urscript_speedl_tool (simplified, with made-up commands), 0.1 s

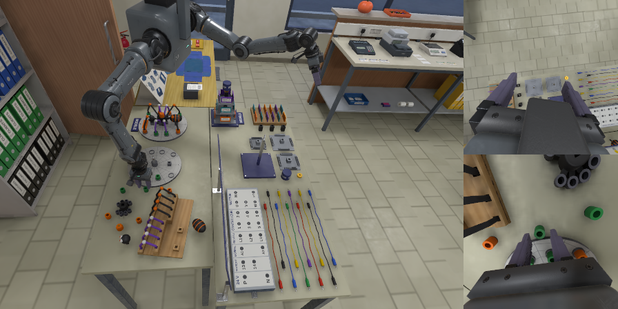R -363 1083 759, -1 100 0, -100 -1 8, 39. L 490 613 1147, 50 87 -6, -21 5 -98, 94. Base. Camera 1133, 6 73 68, 100 -8 0

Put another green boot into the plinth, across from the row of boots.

right: speedl(in_tool([-0.002, -0.003, 0.015, 0.00, 0.00, 0.00]), a=5)
right: rq_move(150)
left: speedl(in_tool([0.000, 0.000, 0.000, 0.00, 0.00, 0.00]), a=5)
left: rq_move(0)
set_base([0.000, 0.000, 0.00])
